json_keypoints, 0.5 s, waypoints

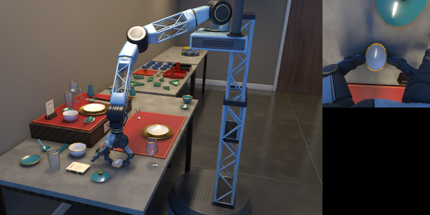R 454 608 14, 2 0 -100, 100 4 2, 54, tips 0 -39 161, 30 125 157, 0 38 164, -30 125 157. Base. Camera -96 1778 826, 25 -90 -37, -96 -27 2
{"arm": {"points": [451.6, 608.0, 133.7, 417.0, 606.5, 13.1, 490.6, 609.8, 14.4], "thumb": [0.0, -39.0, 161.1], "index": [30.3, 124.6, 157.0], "middle": [0.0, 38.0, 164.3], "ring": [-30.3, 124.8, 156.7]}, "base": [0.0, 0.0, 0.000]}

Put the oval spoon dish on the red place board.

{"arm": {"points": [451.5, 607.9, 131.5, 426.2, 606.9, 10.9, 482.1, 609.3, 12.2], "thumb": [0.0, -36.0, 161.0], "index": [30.3, 116.8, 163.7], "middle": [0.0, 31.0, 162.3], "ring": [-30.3, 117.8, 162.7]}}
